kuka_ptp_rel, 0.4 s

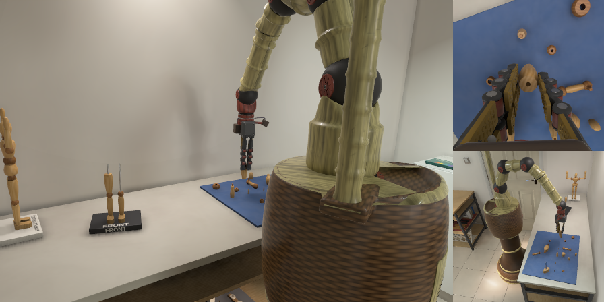R joints 39 25 45 73 -1 37 -87, 502 -385 966, 0 -1 -100, 74 -67 1, 25. Torso joints 377. Base. Camera -144 776 1341, 52 -82 -24, -84 -54 3

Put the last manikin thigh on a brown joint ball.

PTP_REL {A1 -8.23, A2 -4.35, A3 -0.08, A4 3.50, A5 0.00, A6 0.96, A7 8.22}
GRIP(0.1)
